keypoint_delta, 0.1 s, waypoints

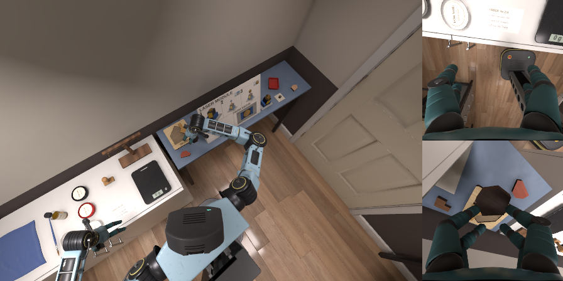R -130 1080 449, -27 96 9, -37 -1 -93, 41, tips 19 -28 131, 19 29 131, -19 20 130, -19 -20 130. L -464 993 -73, 0 100 0, 77 0 63, 112, tips 19 66 131, 19 -66 131, -19 -66 131, -19 66 131. Base. Camera 1206, 0 93 36, 100 0 0

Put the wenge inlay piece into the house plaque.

R400540570493499487507501513t500506499i500491498m500500500r500500500 L500500499500500501500501501 B500501500
